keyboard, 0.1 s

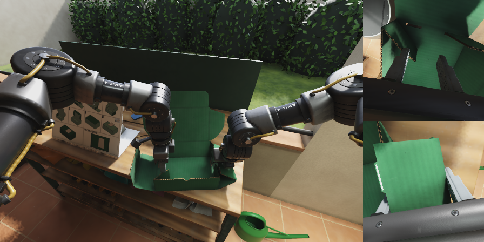R 171 553 418, 1 90 43, 100 -2 3, 64. L -70 511 373, -1 100 -2, -4 2 100, 46. Base. Head 3 39. Camera 1455, 0 63 78, 100 0 0

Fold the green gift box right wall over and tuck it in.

R> x9 L> a9 r11 w2 z38
